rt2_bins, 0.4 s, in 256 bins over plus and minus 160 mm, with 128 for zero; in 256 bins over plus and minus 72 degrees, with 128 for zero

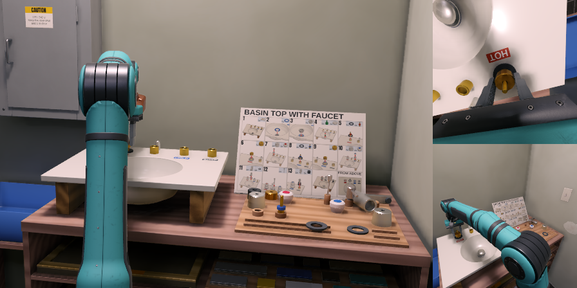R 799 73 975, 0 0 -100, 20 98 0, 39. Base. Camera -841 -192 1328, 98 -2 -21, -2 -100 3

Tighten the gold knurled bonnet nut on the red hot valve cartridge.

0 128 128 128 128 129 56 179 128 128 128
